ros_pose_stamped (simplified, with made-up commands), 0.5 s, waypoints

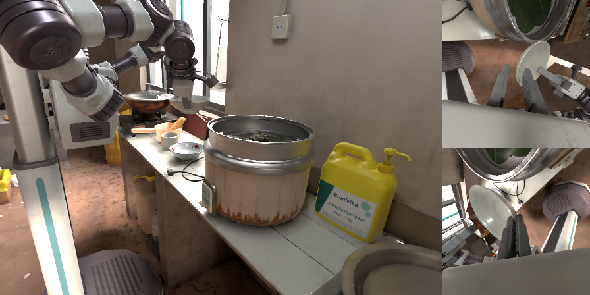R 301 -304 372, 35 49 -79, -46 -65 -61, 3. L 358 -169 413, -4 -63 -77, -17 -76 63, 26. Camera -50 -979 516, 55 76 -34, 82 -57 4
right_pose: {position: {x: 0.3012, y: -0.3035, z: 0.3719}, orientation: {x: -0.903, y: 0.286, z: -0.099, w: 0.306}}
right_gripper: {position: 0.0029}
left_pose: {position: {x: 0.3584, y: -0.1690, z: 0.4125}, orientation: {x: 0.938, y: -0.089, z: 0.010, w: 0.336}}
left_gripper: {position: 0.0259}

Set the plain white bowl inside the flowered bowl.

right_pose: {position: {x: 0.3022, y: -0.3021, z: 0.3728}, orientation: {x: -0.901, y: 0.285, z: -0.101, w: 0.310}}
right_gripper: {position: 0.0001}
left_pose: {position: {x: 0.3424, y: -0.1814, z: 0.4191}, orientation: {x: 0.943, y: -0.065, z: -0.022, w: 0.325}}
